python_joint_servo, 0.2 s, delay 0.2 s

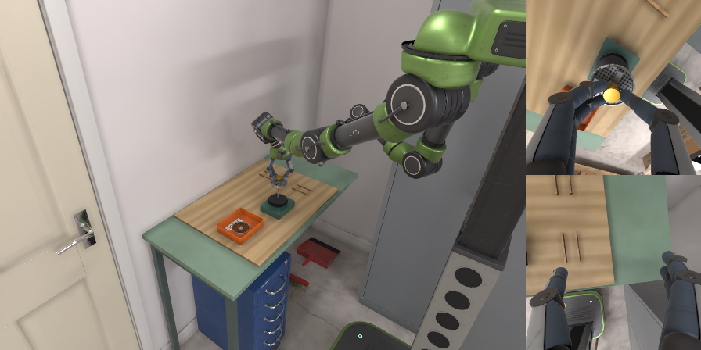R joints 26 2 103 40 -98 65, 530 -346 1024, 41 -11 -91, -3 -99 11, 126, tips 0 -75 145, 12 74 147, -12 74 146. L joints -22 46 40 30 -112 51, 605 -47 1030, 0 0 -100, -91 -41 0, 16, tips 0 17 145, 12 -16 146, -12 -16 146. Torso joints 812. Base. Camera -57 962 1795, 50 -68 -53, -80 -60 2
right.servo_j([0.446, 0.041, 1.801, 0.705, -1.719, 1.128])
right.gripper.move(0.126)
right.move_thumb(0.000, -0.075, 0.145)
right.move_index(0.012, 0.074, 0.147)
right.move_middle(-0.012, 0.074, 0.146)
left.servo_j([-0.386, 0.801, 0.689, 0.525, -1.963, 0.894])
left.gripper.move(0.016)
left.move_thumb(0.000, 0.017, 0.145)
left.move_index(0.012, -0.016, 0.146)
left.move_middle(-0.012, -0.016, 0.146)
torso.move(0.812)
base.move(0.000, 0.000, 0.000)

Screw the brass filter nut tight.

right.servo_j([0.446, 0.041, 1.800, 0.705, -1.718, 1.127])
right.move_thumb(0.000, -0.075, 0.146)
right.move_index(0.012, 0.074, 0.146)
left.servo_j([-0.386, 0.802, 0.689, 0.526, -1.963, 0.896])
left.gripper.move(0.001)
left.move_thumb(0.000, 0.011, 0.143)
left.move_index(0.012, -0.012, 0.144)
left.move_middle(-0.012, -0.011, 0.144)
